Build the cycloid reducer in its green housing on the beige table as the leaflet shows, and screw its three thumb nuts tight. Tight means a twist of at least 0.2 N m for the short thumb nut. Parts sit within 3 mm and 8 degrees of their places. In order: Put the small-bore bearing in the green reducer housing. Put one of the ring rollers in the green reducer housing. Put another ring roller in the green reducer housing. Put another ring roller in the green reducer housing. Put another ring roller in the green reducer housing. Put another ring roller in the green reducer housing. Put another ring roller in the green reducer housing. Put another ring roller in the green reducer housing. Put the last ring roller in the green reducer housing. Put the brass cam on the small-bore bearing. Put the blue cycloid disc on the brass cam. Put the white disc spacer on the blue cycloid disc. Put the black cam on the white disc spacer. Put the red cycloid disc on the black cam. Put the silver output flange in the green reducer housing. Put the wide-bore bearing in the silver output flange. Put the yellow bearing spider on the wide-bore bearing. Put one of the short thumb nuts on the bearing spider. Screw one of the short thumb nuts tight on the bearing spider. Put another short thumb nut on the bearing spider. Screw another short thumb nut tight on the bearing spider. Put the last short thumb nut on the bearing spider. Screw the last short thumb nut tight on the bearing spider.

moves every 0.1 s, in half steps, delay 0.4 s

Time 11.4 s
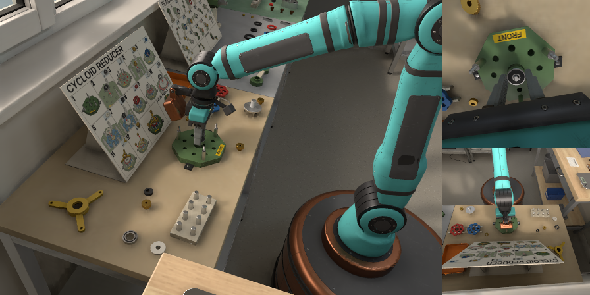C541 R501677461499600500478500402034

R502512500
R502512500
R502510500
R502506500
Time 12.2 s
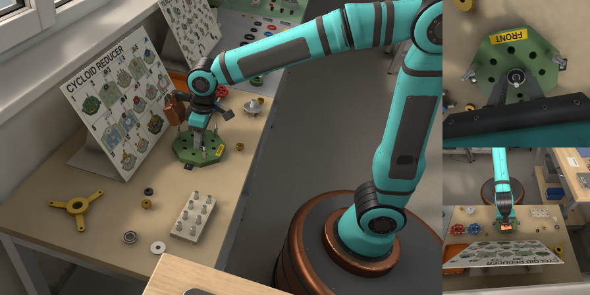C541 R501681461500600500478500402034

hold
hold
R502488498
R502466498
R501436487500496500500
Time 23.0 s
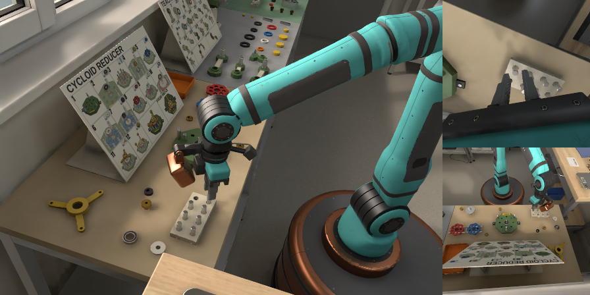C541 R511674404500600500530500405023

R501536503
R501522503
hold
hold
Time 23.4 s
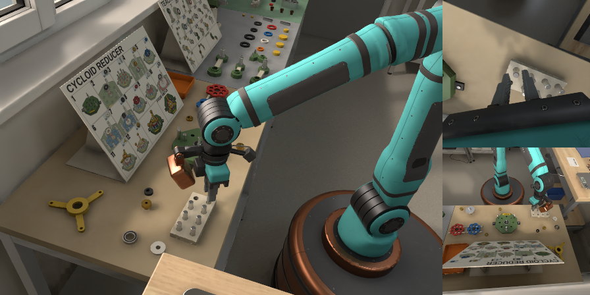C541 R511677404500600500530500405023

R502498501500500500477
hold
hold
hold
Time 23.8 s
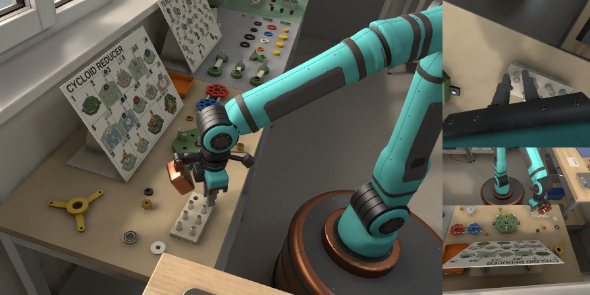C541 R511681404500600500530500405023

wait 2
R502478501
R501462503
R498450512
R492454527
R481464555
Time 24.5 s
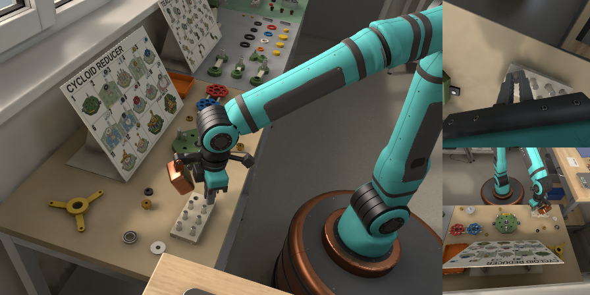C541 R511681404500600500530500405011

R470474581
R461484605
R457490618
R455496624
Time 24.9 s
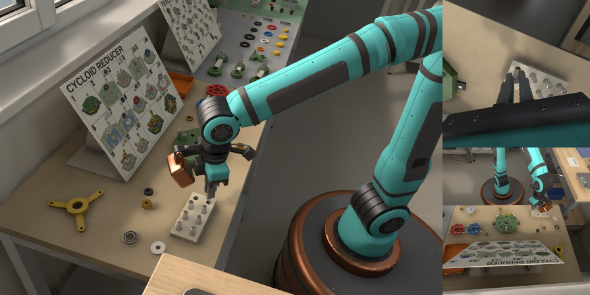C541 R510675405500600500530500405011

R454500626
R454504626
R454508622
R459510611
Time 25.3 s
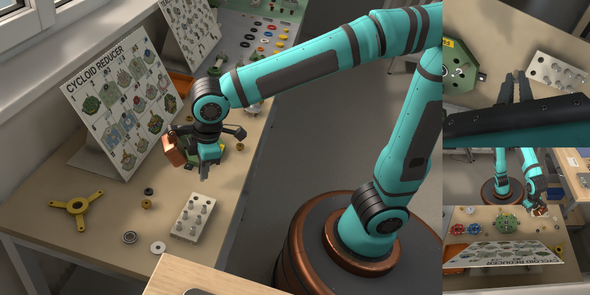C541 R504671420500600499530499405011

R463512597
R472514575
R481514555
R490510531
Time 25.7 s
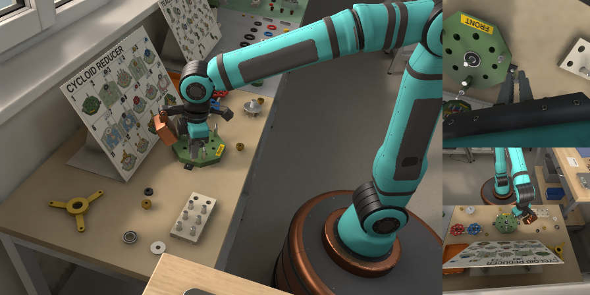C541 R497672440500600499530499405011

hold
R501500504
hold
hold
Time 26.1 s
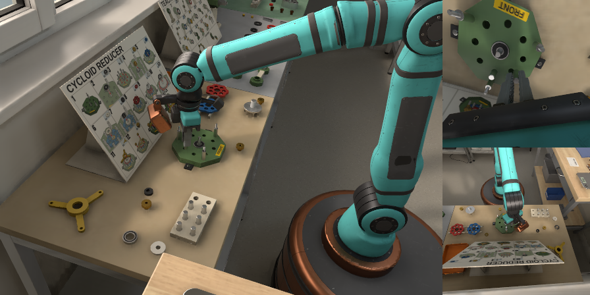C541 R491675454500600500530500405011

hold
R502500501
R502502501
R502506501
R502508501
R500510500
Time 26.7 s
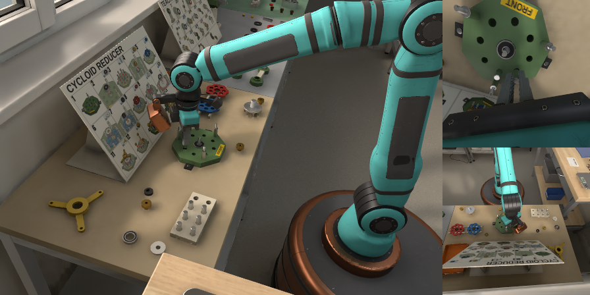C541 R491676455500600500530500405011

R500510500
R502512501
R502510501
hold
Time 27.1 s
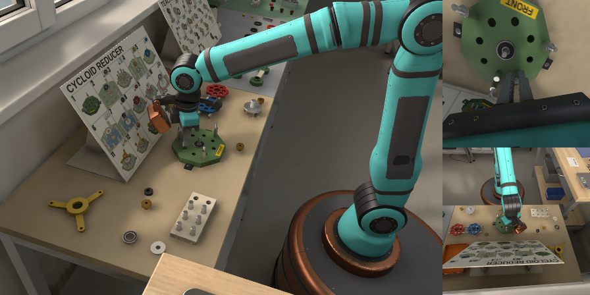C541 R491677455500600500530500405011

hold
hold
hold
R502498501500500500512
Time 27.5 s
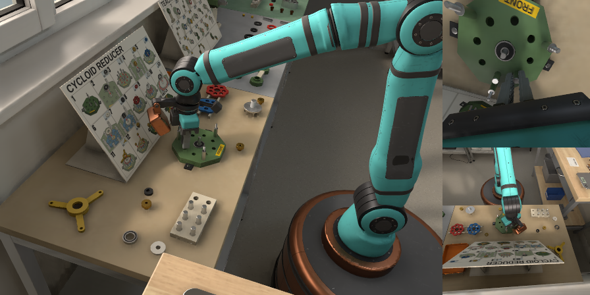C541 R491679455500600500530500405011

hold
hold
hold
R501486496
R503462490
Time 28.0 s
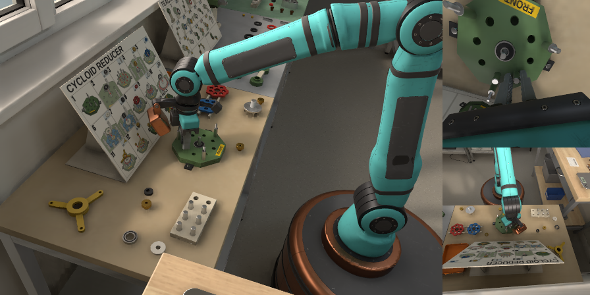C541 R491679455500600500530500405016

R506440468
R511428437
R516436402
R519454378
R521474366
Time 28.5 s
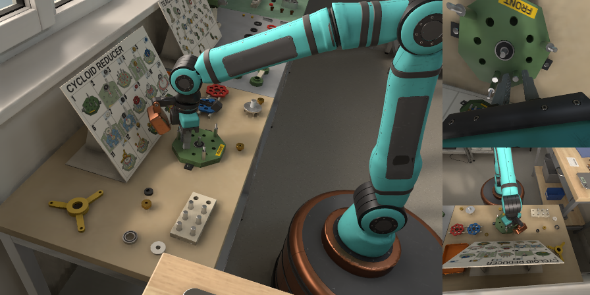C541 R491678455500600500530500405023

R523490360
R523504360
R523514360
R521522366
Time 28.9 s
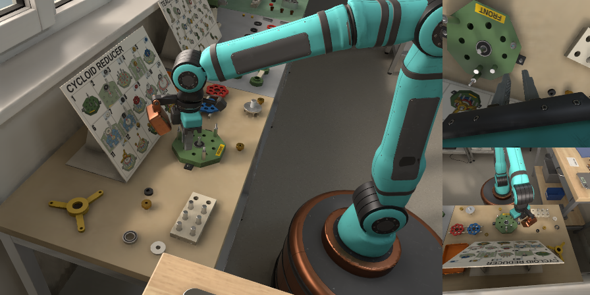C541 R493667439500600500530500405023

R520526376
R516528396
R514526421
R510522447
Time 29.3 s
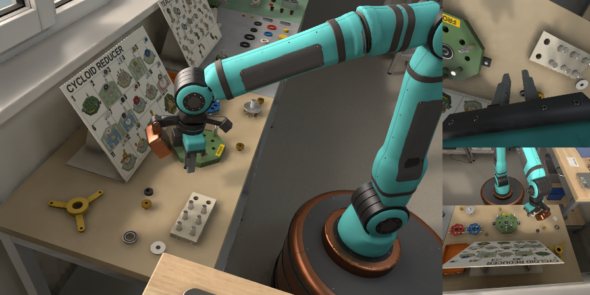C541 R496668417500600501530501405023

hold
hold
hold
hold
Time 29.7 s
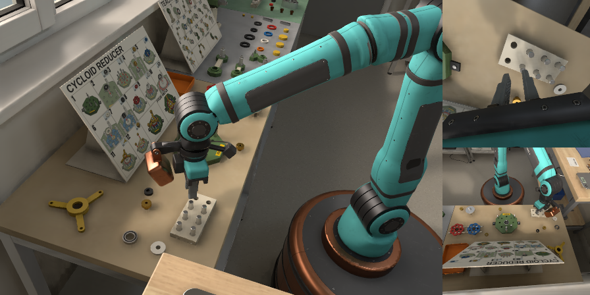C541 R499672402500600501530501405023

R502514501
R502530501
R502540501
R501536503
hold
